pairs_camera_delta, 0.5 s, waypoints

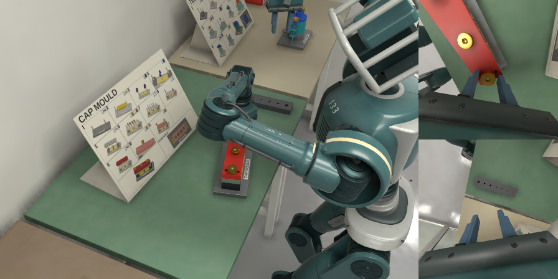R 241 -372 1508, -1 74 67, -99 9 -11, 39. L 93 -26 1426, 0 74 68, -62 -53 58, 39. Base. Camera 1046, 1 -74 -68

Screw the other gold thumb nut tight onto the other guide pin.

R: position x=+0 y=+0 z=+0 | L: position x=+0 y=+0 z=+0 grip=-39 | base forward=+0 left=+0 turn_left=+0.0
